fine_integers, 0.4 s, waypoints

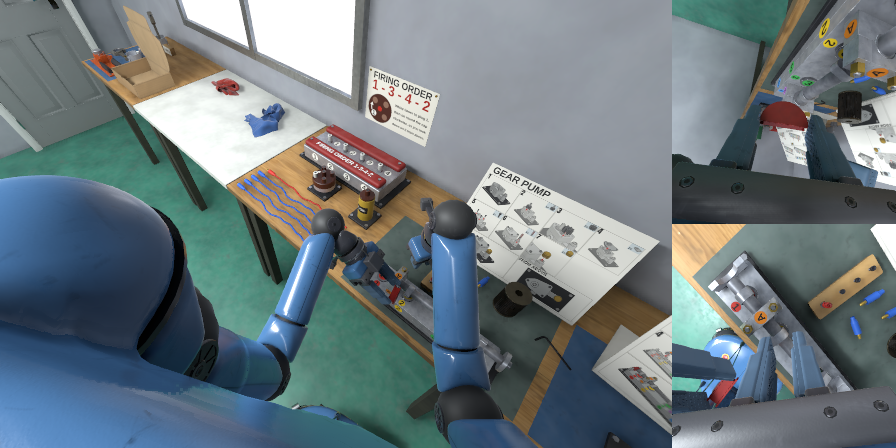R 537 60 216, 20 11 -97, 74 -67 7, 20. L 441 97 182, 0 -77 -64, 100 0 1, 47. Base. Camera 94 40 846, 54 32 -78, 51 -86 0
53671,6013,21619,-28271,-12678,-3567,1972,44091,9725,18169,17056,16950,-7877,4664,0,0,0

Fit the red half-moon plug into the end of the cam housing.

53739,5923,21584,-28264,-12672,-3558,1972,44150,9637,18151,17059,16959,-7881,3664,4063,11067,-974
